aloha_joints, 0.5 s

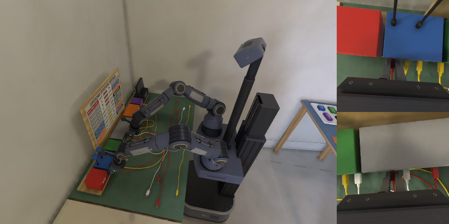R joints -25 66 14 59 -54 54 58, 635 91 49, 42 0 -91, 0 -100 -1, 11. L joints 13 41 0 78 -21 35 -3, 635 345 49, 41 -1 -91, 0 -100 1, 11. Torso joints 398. Base. Camera 252 860 988, 11 -76 -65, -98 -18 4
[0.228, 0.708, -0.005, 1.355, -0.362, 0.603, -0.057, 0.10, -0.434, 1.161, 0.244, 1.033, -0.940, 0.947, 1.009, 0.10, 0.398, 0.000, 0.000, 0.000]

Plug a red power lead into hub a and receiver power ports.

[0.226, 0.698, -0.009, 1.374, -0.365, 0.585, -0.052, 0.20, -0.443, 1.151, 0.233, 1.053, -0.950, 0.938, 1.027, 0.20, 0.398, 0.000, 0.000, 0.000]
